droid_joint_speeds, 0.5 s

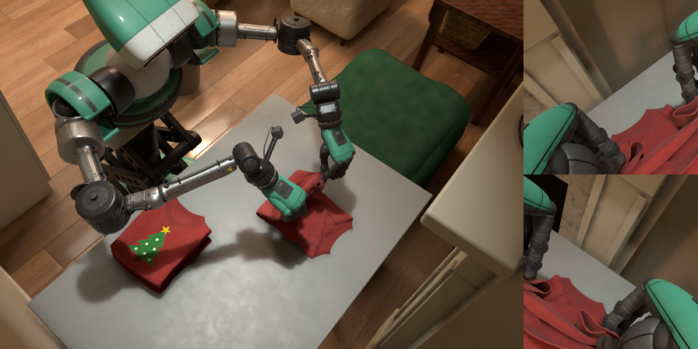R joints 107 34 -79 94 66 -70 60, 638 -32 919, 0 21 -98, 99 10 3, 0, tips 16 39 124, 22 53 126, 4 53 124, -13 46 122, -27 49 109. L joints 102 42 -71 91 74 -68 38, 652 99 921, -3 -21 -98, -97 25 -2, 0, tips 14 -46 123, 22 -50 125, 2 -52 126, -12 -47 122, -27 -49 109. Torso joints 126. Base. Camera 901 -596 1952, -31 47 -83, 79 61 5

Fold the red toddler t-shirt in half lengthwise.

[-0.03, -0.07, -0.06, -0.21, 0.06, 0.10, -0.12, 1.00, 0.000, 0.000, 0.000, 0.000, 0.000, 0.000, 0.000, 0.000, 0.000, 0.000, 0.000, 0.000, 0.000, 0.000, 0.000, -0.04, -0.12, -0.02, -0.23, 0.02, 0.04, -0.12, 1.00, 0.000, 0.000, 0.000, 0.000, 0.000, 0.000, 0.000, 0.000, 0.000, 0.000, 0.000, 0.000, 0.000, 0.000, 0.000, -0.002, 0.000, 0.000, 0.000]
